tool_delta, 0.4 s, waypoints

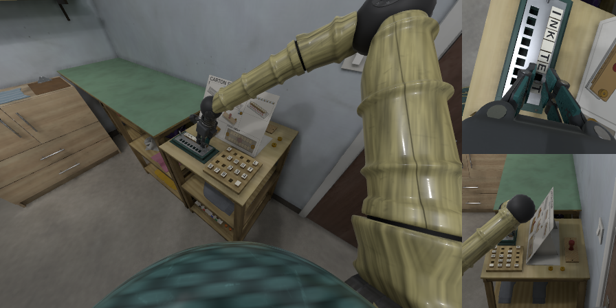R -141 509 590, -29 93 23, 61 0 79, 21. Head -5 46. Camera 563, 0 71 70, 100 0 0

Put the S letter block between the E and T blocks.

R500500501500500500515
